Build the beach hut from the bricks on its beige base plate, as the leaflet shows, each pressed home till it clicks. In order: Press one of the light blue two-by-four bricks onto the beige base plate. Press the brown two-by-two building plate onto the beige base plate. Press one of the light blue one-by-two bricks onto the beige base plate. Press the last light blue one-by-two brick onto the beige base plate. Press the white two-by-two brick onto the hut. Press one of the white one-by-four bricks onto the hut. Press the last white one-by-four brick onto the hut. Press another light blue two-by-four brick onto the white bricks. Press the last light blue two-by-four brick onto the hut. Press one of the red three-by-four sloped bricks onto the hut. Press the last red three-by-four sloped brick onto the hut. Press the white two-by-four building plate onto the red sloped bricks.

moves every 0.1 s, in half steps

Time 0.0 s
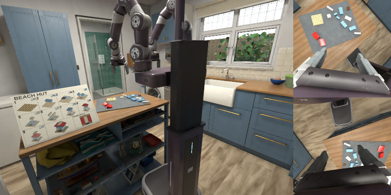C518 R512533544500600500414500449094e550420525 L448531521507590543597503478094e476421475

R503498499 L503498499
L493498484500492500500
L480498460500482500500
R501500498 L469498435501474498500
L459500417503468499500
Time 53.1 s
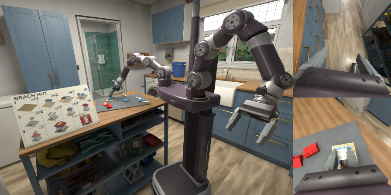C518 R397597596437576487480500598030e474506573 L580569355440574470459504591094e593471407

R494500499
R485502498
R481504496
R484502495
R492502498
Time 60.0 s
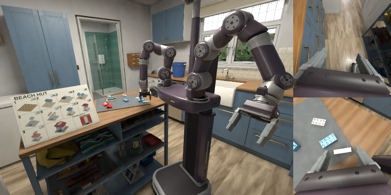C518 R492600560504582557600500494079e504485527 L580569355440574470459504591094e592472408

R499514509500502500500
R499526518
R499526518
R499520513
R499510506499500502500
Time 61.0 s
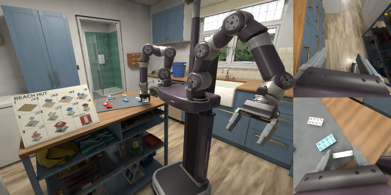C518 R492606564504582557600500493062e503490530 L580569355440574470459504591094e592472408

hold
R499498502
R499486502
R495472501498498499500
R473456510498496499500e492460505 Le501500498
R448446518500494500500e478454510 Le500500500
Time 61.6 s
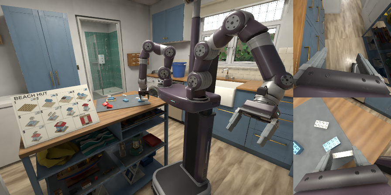C518 R488598565503583556600500495062e503484530 L580569355440574470459504591094e592472408

R426458523501494498500e472470511 Le499500502
R411470528503494499500
R407476531502492501500
R405480530501492503500
R406486528499492502500
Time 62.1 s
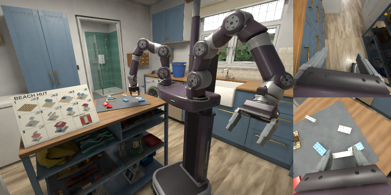C518 R464590573499583556600500501062e494480534 L580569355440574470459504591094e592472408

R405488530500492500500
R405490530502492501500
R405492530501492503500
R404492529501490503500
R404494529501490503500
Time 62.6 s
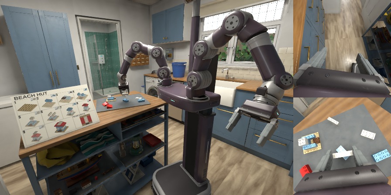C518 R438588581495583556600499509062e482484539 L580569355440574470459504591094e592472408

R406496528501492503500
R406498528502492501500
R405498530502492501500
R405500530501492503500
R409504527501492503500
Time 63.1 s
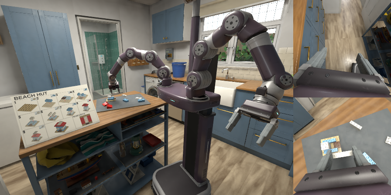C518 R415588589492583556599499515062e470495543 L580569355440574470459504591094e592472408

R415506526501492503500
R435510519501492503500
R458514512
R482508508
R496502502
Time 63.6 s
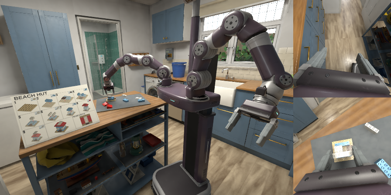C518 R400591594489582555598500520062e462506546 L580569355441575470459504591094e592472408

hold
hold
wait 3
R503498499
hold
hold
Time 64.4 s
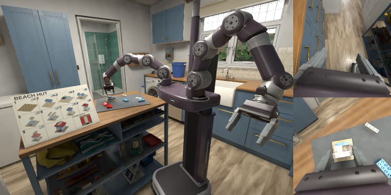C518 R400591593489582556598500520062e463506546 L580569355441575470459504591094e592472408

hold
R504506498
R504512493499500502500
R503516495
R501518498
R499518502
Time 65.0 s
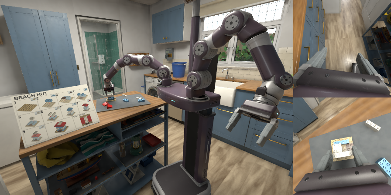C518 R401594592488583555598501520062e462508546 L580569355441574470459504591094e592472408

R501514503
R502510501
R502504501
R502504501
R502504501
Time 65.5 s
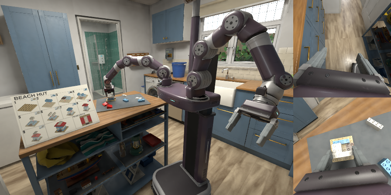C518 R400597593488583555598501520062e461510546 L580569355441575470459504591094e592472408

R500506500
R500510500
R502516501498500499500
R503522499
R504528500497500498500
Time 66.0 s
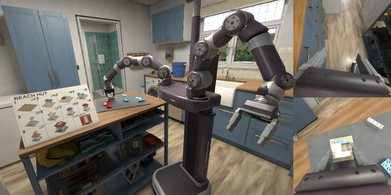C518 R400598593488582556598501520062e461511546 L580569355440574470459504591094e592472408

R504532500
R504534500495500497500
hold
hold
R503516502497500498500
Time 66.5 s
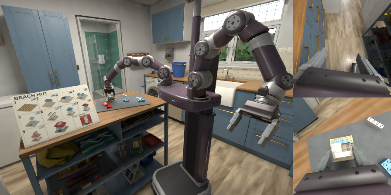C518 R400598593488582556598501520062e461511546 L581570355440574470459504591094e592472408

R502502501498500499500
R502496501
R500492500
R502492501
hold
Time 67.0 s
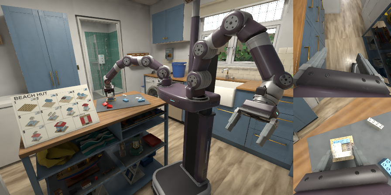C518 R400597593488583555598501520062e462510546 L580569355441575470459504591094e592472408

hold
R500498500
hold
R500500500
R500502500500502500500
R500502500
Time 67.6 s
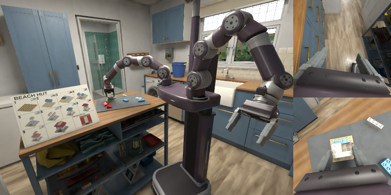C518 R400597593489583555598501519062e461510546 L580569355441574470459504591094e592472408

R502504501
R502508501
R502510501
R503514499
R504518500498500499500
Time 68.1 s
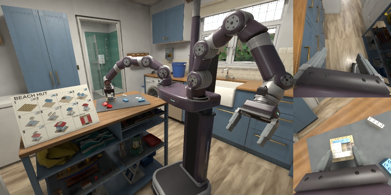C518 R400598593488582556598501519062e461511546 L580569355440574470459504591094e592472408

R504524500497500498500
R504524500
R504524500497500498500
hold
hold
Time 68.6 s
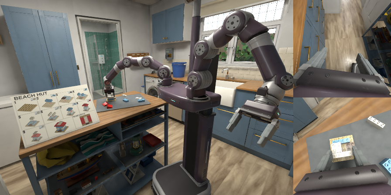C518 R400599593488583555598501519062e461512547 L580569355440574470459504591094e592472408

R502512501498500499500
R502502501500500500513
R500500500
hold
hold
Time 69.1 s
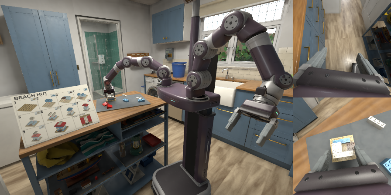C518 R400599593488583555598501519075e461512546 L580569355441575470459504591094e592472408

R503494499
R502482501
R505472503500502500500
R518472517503514499500
R533476534504526500503
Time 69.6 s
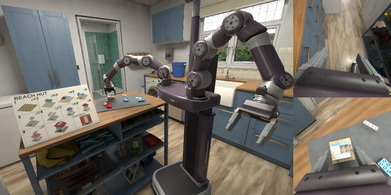C518 R402594594491582556599501515075e462508547 L580569355441575470459504591094e592472408

R541486541504532500500
R543494542504534500500
R542496543504534500500
R544498543504532498500
R544500540504532498500
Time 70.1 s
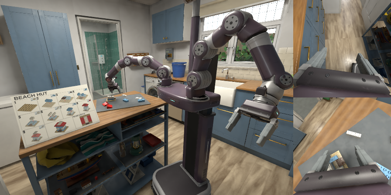C518 R414592607511580559598501480078e463510552 L580569355440574470459504591094e592472408

R544504540505532499500
R543504542505532499500
R541508541504532498500
R541512541504532498500
R539516537504532498500
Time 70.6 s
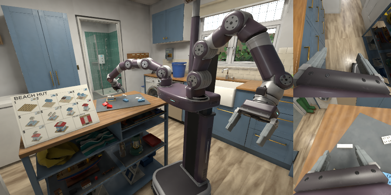C518 R426595618531578555587501451078e463517559 L580569355440574470459504591094e592472408

R532524528504530498500
R521528519504524498500
R511518509503514499500
hold
hold
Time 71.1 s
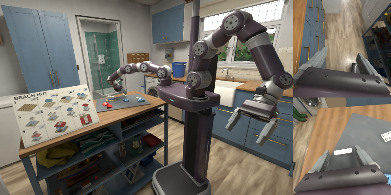C518 R430600622539576551579501438078e462527563 L580569355441574470459504591094e592472408

R503498499
R502502501
R507514509
R514524515501498498500
R513524513
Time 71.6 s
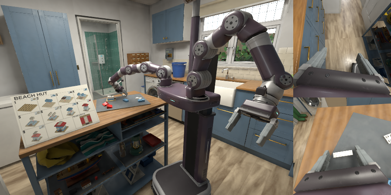C518 R432604624540576552579500439078e463529564 L580569355441574470459504591094e592472408

R508516510
R504508505
hold
hold
R503498499500500500473
hold
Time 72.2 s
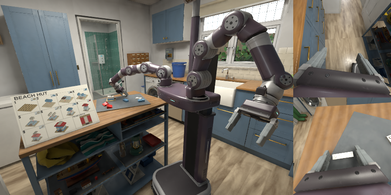C518 R432606625540576552579500439078e463531565 L580569355441574470459504591094e592472408

hold
hold
hold
hold
R500496500
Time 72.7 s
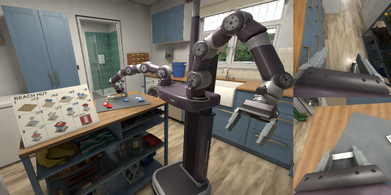C518 R433605625540576552579500439062e463531565 L580569355441574470459504591094e592472408

R500486500
R499472497500498500500
R492456493500486500500
R481448489499474502500
R469452482499468502500
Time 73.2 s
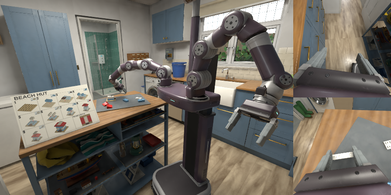C518 R430597624533576556585501448062e464521563 L580569355441574470459504591094e592472408

R460460476500466500500
R454472472500468500500
R450478470500468500500
R448484469500466500500
R448488469500466500500
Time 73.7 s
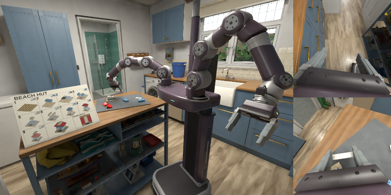C518 R415589615512576564598500481062e464512556 L580569355441575470459504591094e592472408

R447492468499466502500
R445494467499466502500
R447498468500466500500
R448502469500468500500
R460510474499472502500
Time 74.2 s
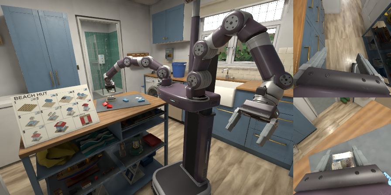C518 R401589607492576565599500512062e462511551 L580569355441575470459504591094e592472408

R472516481499478502500
R485512491499488502500
R497504498
R502500501500498500500
hold
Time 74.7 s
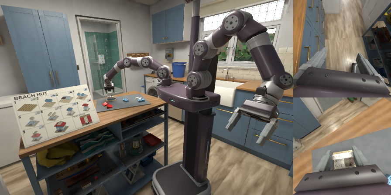C518 R398592605486576564598501521062e462512550 L580569355441574470459504591094e592472408

hold
R501502503
R501506505
R502514504
R502518501499500502500
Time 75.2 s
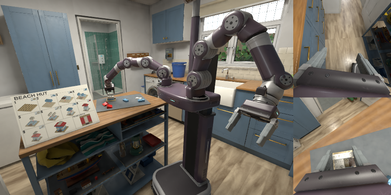C518 R398594606486576563598501520062e461514551 L580569355441574470459504591094e592472408

R500516500
R501512498
R504510498
R504506498
R503504499
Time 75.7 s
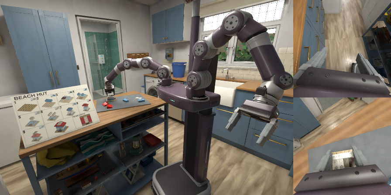C518 R398598605486576563598501520062e461516551 L580569355441575470459504591094e592472408

R502506501
R500508500
R503510499
R503518499498500499500
R503524499
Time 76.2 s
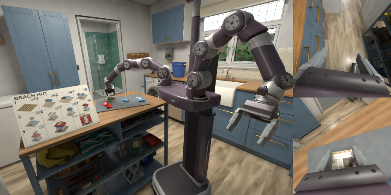C518 R398598605486576564598501521062e460517551 L580569355440574470459504591094e592472408

R504530500497500498500
R504534500494500499500
R504536500
hold
hold
R503518499497500498500
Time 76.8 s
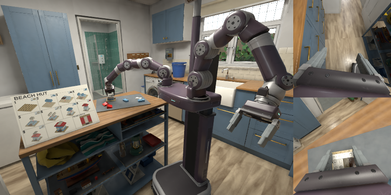C518 R398598605485576564598502521062e460518551 L581570355440574470459504591094e592472408

R502502501498500499500
R500496500
R500492500
hold
R503494499
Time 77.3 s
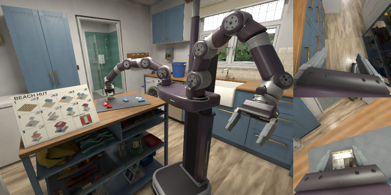C518 R397597605486576563598501521062e461516551 L580569355441575470459504591094e592472408

hold
hold
hold
R500502500
R501504498
R503506499
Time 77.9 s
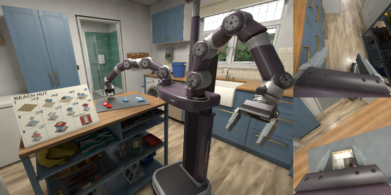C518 R397598605486576563598501521062e461516551 L580569355441575470459504591094e592472408

R502508501
R502510501498500499500
R503514499
R503520499
R504526500497500498500
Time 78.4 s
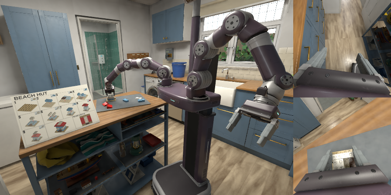C518 R398599605486576563598501521062e460518551 L580569355440574470459504591094e592472408

R504526500
hold
hold
R504526500495500497500
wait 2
R504514500498500499500
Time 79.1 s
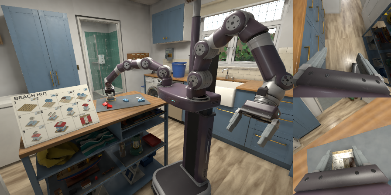C518 R398599605486576563598501521062e460518551 L581569355440574470459504591094e592472408

R502504501500502500513
R502502501
R502500501498500499500
hold
R503494499
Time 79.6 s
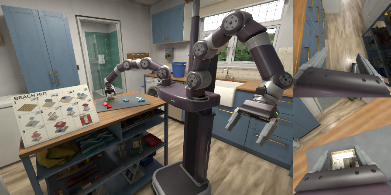C518 R398599605486576563598501520075e460518551 L580569355441575470459504591094e592472408

R500480500
R505466499500498500500
R531466483500490500500
R560474466500482500485
R577482457500478500500
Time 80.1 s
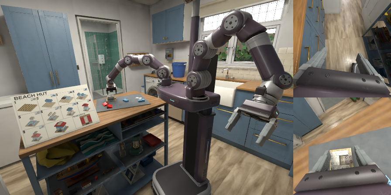C518 R404593602481576563596501528067e466505549 L580569355441575470459504591094e592472408

R582492456500478500486
R580500455498478499500
R580504455498476499495
R578508456499476497500
R578510456499478497500
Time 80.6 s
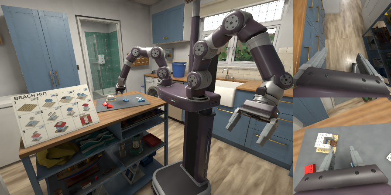C518 R425592589467575557587501549048e483493543 L580569355441575470459504591094e592472408

R576514459498478499500
R569520462498478499500
R552528471498482499500e540508491
R532532482498488499500
R514522492
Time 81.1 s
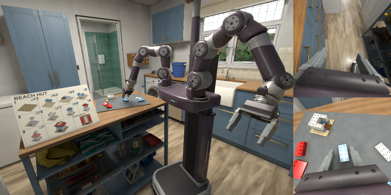C518 R441598579458576550577501564048e496494540 L580569355440574470459504591094e592472408

hold
hold
R502500501
hold
R499502502
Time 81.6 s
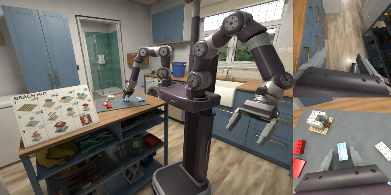C518 R442599579458576549577501564048e496494540 L580569355440574470459504591094e592472408

R493518508e498502499 Le504494493
R489534514e484530511
R489534514
R491526511
R494512506
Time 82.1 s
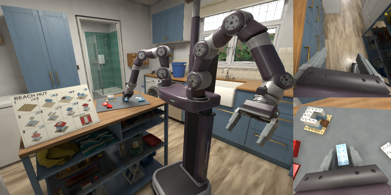C518 R439606582458576549577501564048e493501542 L580569355440574470459504591094e592471408

hold
R501498498500498500500
R501500498500498500471
hold
R499500502
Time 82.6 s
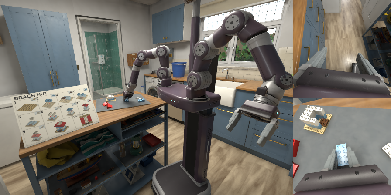C518 R439607582458576549577501564031e493501543 L580569355440574470459504591094e592472408

hold
R500496500
R500486500
R497470501500502500500
R483450506500514500500
